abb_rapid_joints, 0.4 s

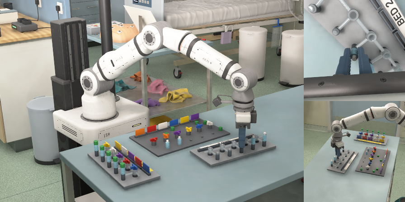R joints -11 50 62 0 67 149, 738 135 912, 1 -1 -100, -67 74 -1, 13. Torso joints 445. Base. Camera 1713 -1031 1604, -74 59 -34, 63 77 -3
MoveAbsJ [-11.4,50.5,61.9,-0.4,67.3,149.2], vmax, fine, tool0;
g_MoveTo 13.1;
Set_torso [445.3];
Set_base [0.0,0.0,0.0];

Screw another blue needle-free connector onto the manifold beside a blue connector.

MoveAbsJ [-11.3,50.3,61.7,-0.3,67.8,151.0], vmax, fine, tool0;
g_MoveTo 0.1;
Set_base [0.2,0.0,0.0];
